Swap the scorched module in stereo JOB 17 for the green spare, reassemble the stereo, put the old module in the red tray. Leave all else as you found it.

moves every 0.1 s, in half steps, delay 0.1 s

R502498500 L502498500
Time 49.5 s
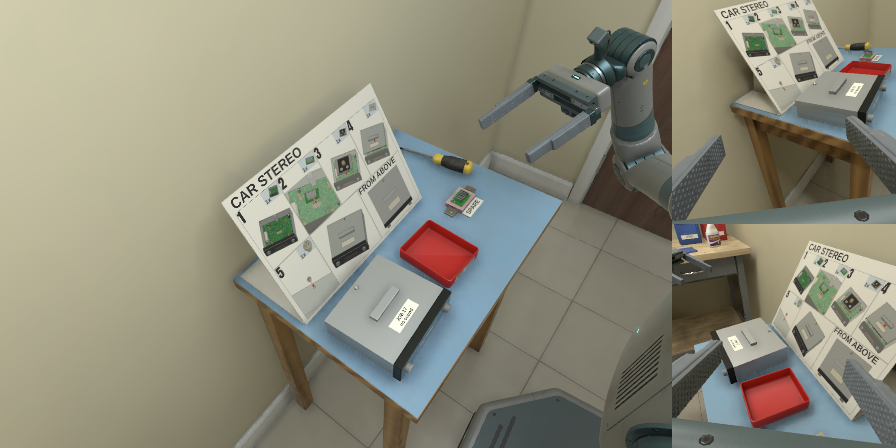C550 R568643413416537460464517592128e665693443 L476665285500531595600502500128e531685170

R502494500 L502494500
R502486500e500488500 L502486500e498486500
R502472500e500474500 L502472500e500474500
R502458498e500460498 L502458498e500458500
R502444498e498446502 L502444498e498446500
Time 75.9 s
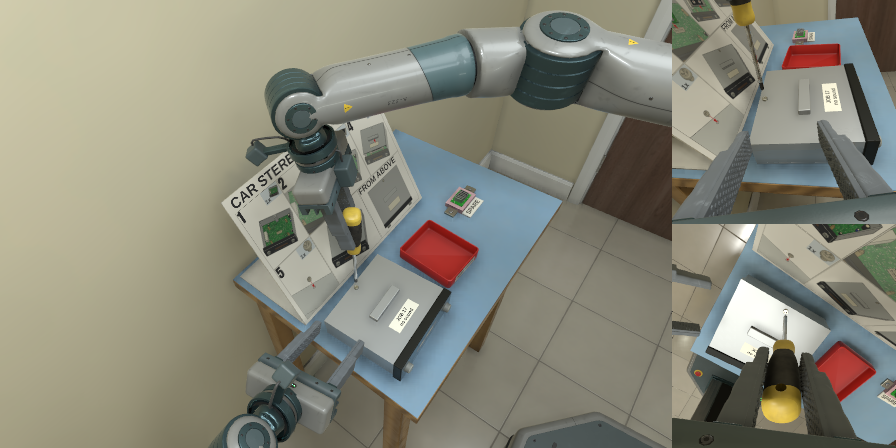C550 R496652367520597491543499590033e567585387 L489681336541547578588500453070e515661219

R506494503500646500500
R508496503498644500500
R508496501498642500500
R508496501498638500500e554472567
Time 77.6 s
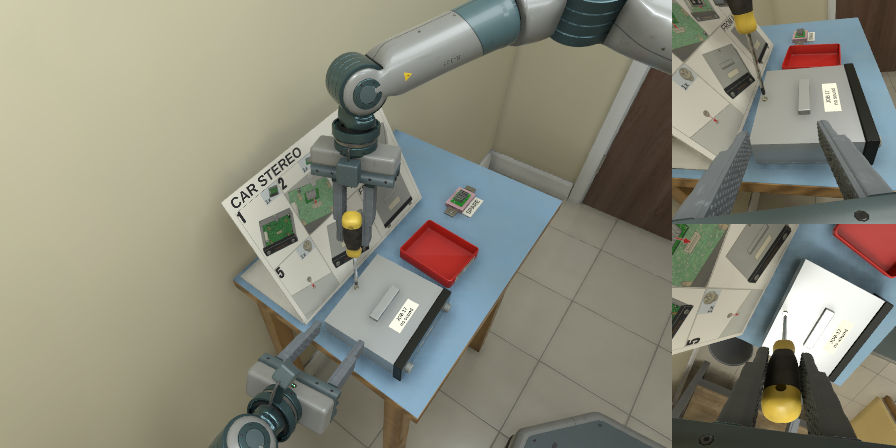C550 R497656368494597478595498469033e582577407 L489681336541547578588500453070e515661218

R502508500500460500500e484534484
R500504500500422500500
R498502500498390500500
R500500500498372500500
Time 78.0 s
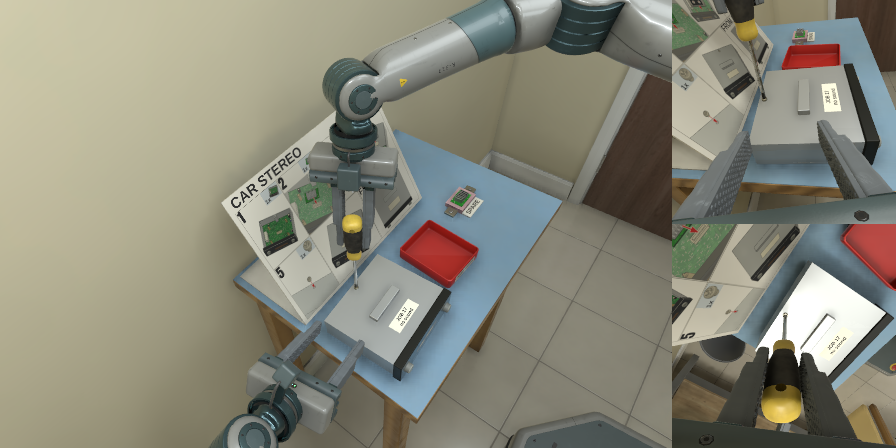C550 R497657368500597477600498492033e578582403 L489680336541547578588500453070e515662218

R502502498498364500500
R502500498498358502500
R503500495498356500500
R503500495498352500500
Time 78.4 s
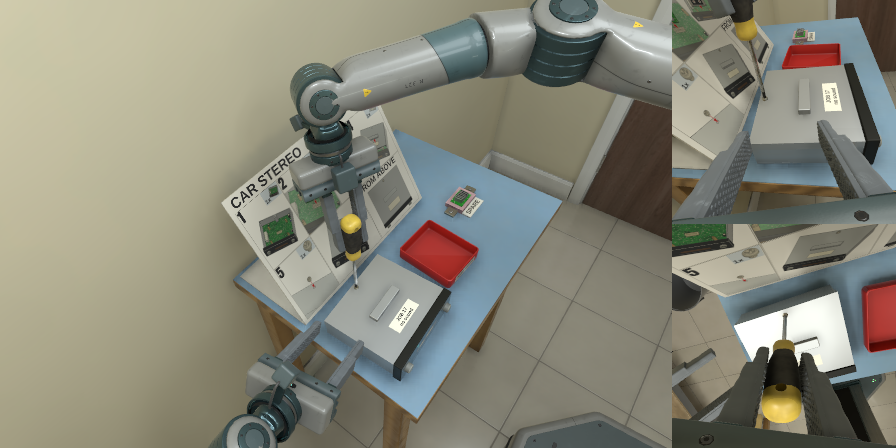C550 R496657367515597483580498561033e569585390 L489680336541547578588500453070e515662218

R503500495498350500500
R505500495498346500500
R506500497500344500500
R508500497500340498500
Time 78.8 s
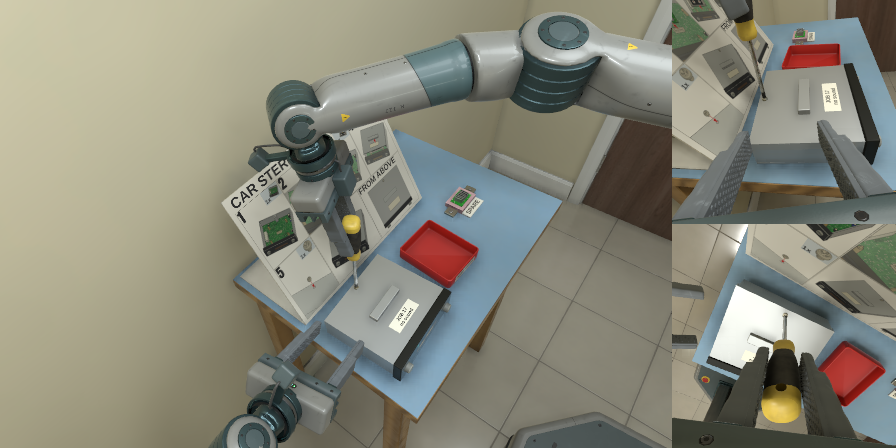C550 R496657367523597499511499599033e565585381 L489681336541547578588500453070e515662219

R506500499500340498500
R508500499500340498500
R508502501500340498500
R508502501502340498500
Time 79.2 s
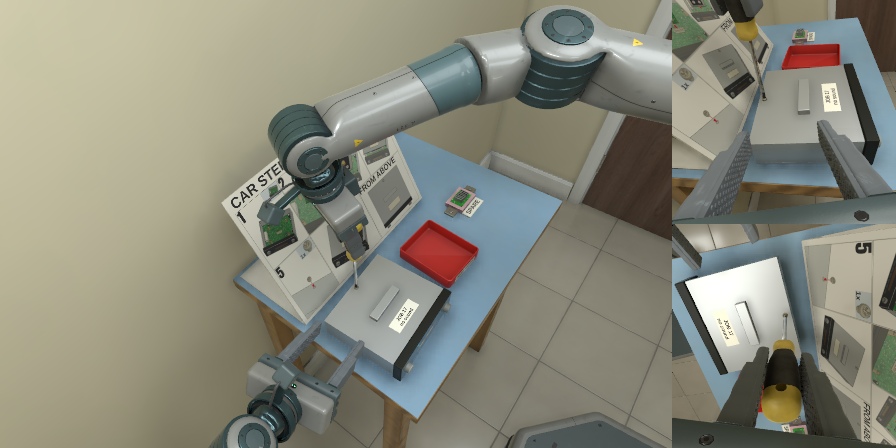C550 R496657366515597517431498572033e567582385 L489680336541547578588500453070e515662219

R508502503502340498500
R508502503502340498500
R506502503502340500500
R507502505502340500500
